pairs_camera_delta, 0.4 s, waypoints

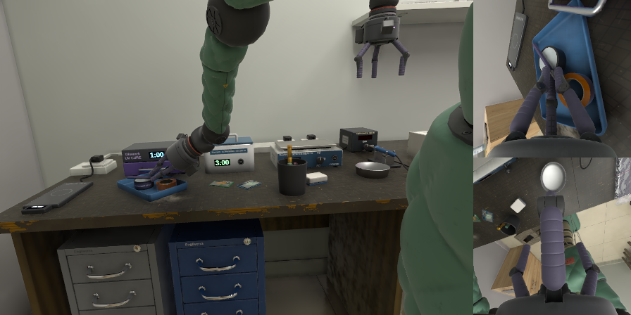R 391 -222 737, 5 97 23, 97 -10 21, 102. L -248 55 807, -79 54 31, 47 20 86, 9. Camera 272, -5 -97 -23

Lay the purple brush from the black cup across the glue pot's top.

R: position x=+0 y=+0 z=+0 grip=+1 | L: position x=+0 y=+2 z=+1 rotation rx=+0.0 ry=-0.1 rz=+0.4 grip=+10
